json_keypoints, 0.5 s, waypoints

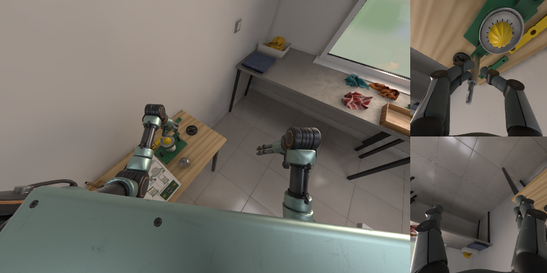R 439 -285 311, 27 -11 -96, 1 99 -11, 126, tips 0 -75 146, 12 74 147, -12 74 147. L 583 271 202, 28 -5 -96, -9 99 -7, 13, tips 0 12 145, 12 -15 146, -12 -22 148. Base. Camera 126 7 892, 53 6 -85, 12 -99 0
{"right": {"points": [406.3, -271.1, 426.1, 437.9, -357.2, 319.6, 439.6, -212.0, 303.1], "thumb": [0.0, -74.9, 145.6], "index": [11.5, 73.7, 146.7], "middle": [-11.5, 73.7, 146.7]}, "left": {"points": [550.0, 276.8, 317.2, 581.7, 287.5, 200.8, 584.6, 255.0, 203.2], "thumb": [0.0, 11.5, 144.9], "index": [11.5, -15.1, 146.5], "middle": [-11.5, -21.6, 148.0]}, "base": [0.0, 0.0, 0.000]}

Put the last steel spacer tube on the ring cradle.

{"right": {"points": [404.0, -269.6, 427.2, 435.7, -355.8, 320.9, 437.5, -210.7, 304.1], "index": [11.5, 73.6, 146.8], "middle": [-11.5, 73.6, 146.8]}, "left": {"points": [471.6, 360.6, 323.7, 487.0, 404.2, 208.2, 524.4, 350.0, 211.5], "thumb": [0.0, 32.2, 145.0], "index": [11.5, -30.7, 146.4], "middle": [-11.5, -31.6, 145.9]}}
